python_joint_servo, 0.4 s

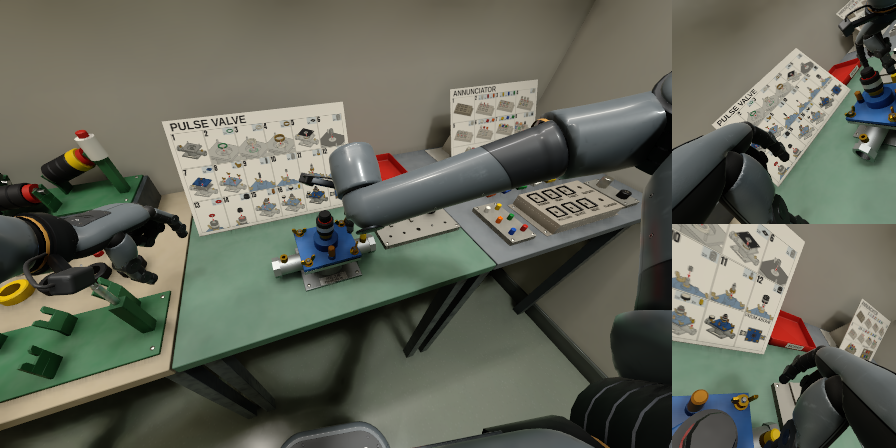R joints 105 64 -106 128 61 -78 120, 550 -119 140, 3 0 -100, 88 -47 2, 51, tips 17 0 124, 28 92 125, 6 44 75, -13 41 66. L joints 69 133 -65 142 -80 32 -159, 418 241 219, 19 -5 -98, -95 24 -20, 46, tips 17 -4 124, 27 -89 125, 6 -44 75, -13 -40 66. Torso joints 628. Base. Head -8 45. Camera 131 -11 535, 70 -10 -71, -14 -99 0
right.servo_j([1.837, 1.120, -1.854, 2.238, 1.064, -1.360, 2.087])
right.gripper.move(0.051)
right.move_thumb(0.017, 0.000, 0.124)
right.move_index(0.028, 0.092, 0.125)
right.move_middle(0.006, 0.044, 0.075)
right.move_ring(-0.013, 0.041, 0.066)
left.servo_j([1.199, 2.323, -1.135, 2.472, -1.398, 0.556, -2.770])
left.gripper.move(0.046)
left.move_thumb(0.017, -0.004, 0.124)
left.move_index(0.027, -0.089, 0.125)
left.move_middle(0.006, -0.044, 0.075)
left.move_ring(-0.013, -0.040, 0.066)
torso.move(0.628)
base.move(0.000, 0.000, 0.000)
head.move(-0.139, 0.785)

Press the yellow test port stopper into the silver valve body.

right.servo_j([1.825, 1.122, -1.864, 2.185, 1.019, -1.167, 1.820])
right.gripper.move(0.025)
right.move_thumb(0.017, 0.018, 0.124)
right.move_index(0.026, 0.074, 0.125)
right.move_ring(-0.013, 0.040, 0.066)
left.servo_j([1.200, 2.323, -1.133, 2.471, -1.395, 0.559, -2.771])
left.move_thumb(0.017, -0.003, 0.124)
left.move_index(0.028, -0.089, 0.125)
torso.move(0.627)
head.move(-0.140, 0.785)
